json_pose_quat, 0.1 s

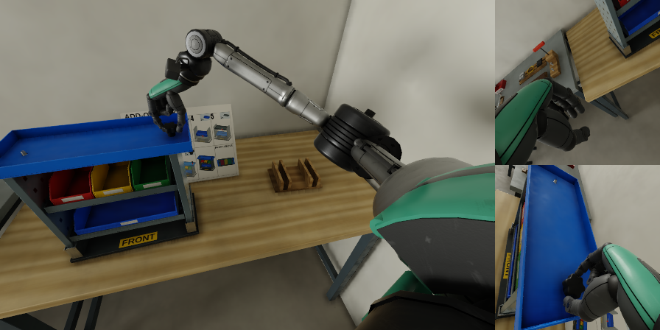R 603 -160 358, 2 4 -100, 75 66 4, 23, tips 15 20 124, 14 71 125, 7 45 69, -10 42 62, -22 41 56. L 404 435 301, -3 1 -100, -98 22 4, 22, tips 15 -28 125, 22 -65 125, 4 -65 125, -13 -65 121, -28 -67 109. Base. Head -34 38. Camera 83 -48 634, 64 -44 -63, -56 -83 1
{"right": {"position": [0.603, -0.160, 0.358], "rotation": [0.000, -0.409, -0.912, -0.023], "gripper": 0.023, "thumb": [0.015, 0.020, 0.124], "index": [0.014, 0.071, 0.125], "middle": [0.007, 0.045, 0.069], "ring": [-0.010, 0.042, 0.062], "little": [-0.022, 0.041, 0.056]}, "left": {"position": [0.404, 0.435, 0.301], "rotation": [0.009, 0.625, -0.780, -0.016], "gripper": 0.022, "thumb": [0.015, -0.028, 0.125], "index": [0.022, -0.065, 0.125], "middle": [0.004, -0.065, 0.125], "ring": [-0.013, -0.065, 0.121], "little": [-0.028, -0.067, 0.109]}, "base": [0.000, 0.000, 0.000], "head": [-0.589, 0.662]}

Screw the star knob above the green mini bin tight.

{"right": {"thumb": [0.004, 0.021, 0.124], "index": [0.024, 0.071, 0.125], "middle": [0.006, 0.045, 0.069]}, "left": {"gripper": 0.021}}
